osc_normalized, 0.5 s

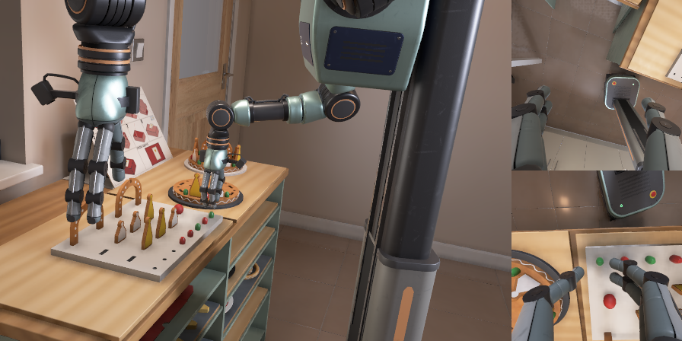R 293 -362 79, 0 0 -100, 26 97 0, 36, tips 0 -27 145, 12 26 147, -12 26 147. L 387 345 343, 0 0 -100, 0 -100 0, 126, tips 0 75 145, 12 -74 147, -12 -74 147. Base. Camera 207 964 573, -2 -96 -29, -100 -1 10

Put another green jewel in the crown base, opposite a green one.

[-0.005, 0.017, -0.052, -0.001, -0.009, -0.031, 0.43, 0.000, 0.000, 0.000, 0.000, 0.000, 0.000, 0.000, 0.000, 0.000, -0.001, 0.001, 0.000, 0.000, 0.000, 0.000, -1.00, 0.000, 0.000, 0.000, 0.000, 0.000, 0.000, 0.000, 0.000, 0.000, 0.000, 0.000, 0.000]
